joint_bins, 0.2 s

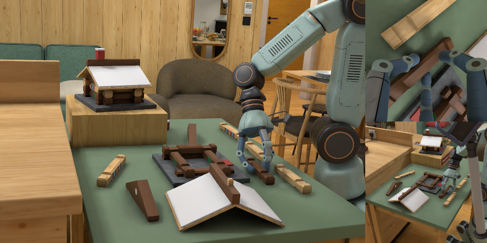R joints 10 -22 143 40 63 -71, 227 100 26, -6 55 -83, 81 51 28, 35, tips 0 -21 147, 28 16 147, -20 12 147. Torso joints 14. Base. Camera 581 1200 426, -12 -96 -25, -99 11 6

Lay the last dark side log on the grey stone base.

128 128 128 128 128 128 56 128 129 127 128 128 128 129 127 127 128 128 128 128
